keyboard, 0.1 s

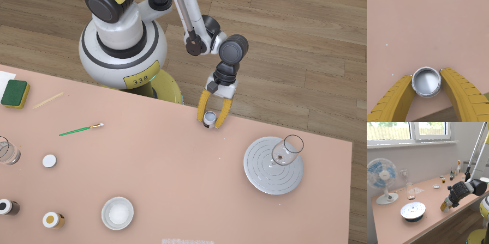R 83 948 399, -22 84 -50, -91 0 41, 41. Camera 971, 0 92 39, 100 0 0

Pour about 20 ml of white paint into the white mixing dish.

> r1 x8
